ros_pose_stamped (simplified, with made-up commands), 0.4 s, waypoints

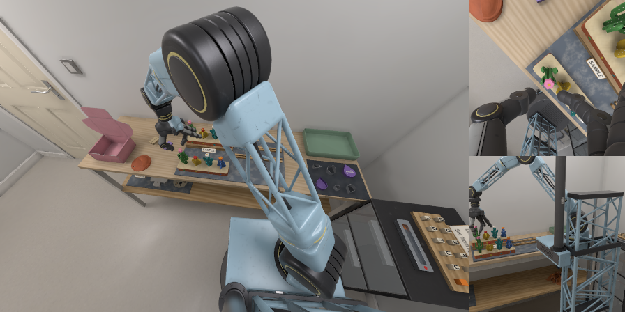R 516 540 1033, -2 1 -100, 68 -73 -2, 35, tips 0 -30 176, 30 122 160, 0 28 178, -30 122 160. Camera 14 209 1650, 59 4 -81, 7 -100 0
pose: {position: {x: 0.5160, y: 0.5405, z: 1.0327}, orientation: {x: -0.931, y: -0.366, z: 0.007, w: 0.011}}
gripper: {position: 0.0351}
thumb: {thumb_x: 0.0000, thumb_y: -0.0302, thumb_z: 0.1757}
index: {index_x: 0.0303, index_y: 0.1219, index_z: 0.1595}
middle: {middle_x: 0.0000, middle_y: 0.0282, middle_z: 0.1779}
ring: {ring_x: -0.0303, ring_y: 0.1219, ring_z: 0.1596}

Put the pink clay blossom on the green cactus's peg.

pose: {position: {x: 0.4596, y: 0.5436, z: 1.0732}, orientation: {x: -0.931, y: -0.366, z: 0.002, w: 0.001}}
gripper: {position: 0.0633}
thumb: {thumb_x: 0.0000, thumb_y: -0.0457, thumb_z: 0.1758}
index: {index_x: 0.0303, index_y: 0.1263, index_z: 0.1561}
middle: {middle_x: 0.0000, middle_y: 0.0440, middle_z: 0.1779}
ring: {ring_x: -0.0303, ring_y: 0.1259, ring_z: 0.1556}
